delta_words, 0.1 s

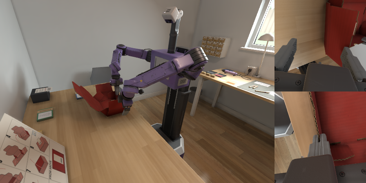R -144 512 963, 8 98 -16, -87 -1 -49, 2. L -73 460 699, -25 85 46, -27 -52 81, 94. Base. Camera 579, 2 45 89, 100 -3 0

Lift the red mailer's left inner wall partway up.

R right 1 down 6 tipaway 0 close 2 L left 7 up 35 near 1 tipnear 16 cw 26 tipleft 4 B500500500
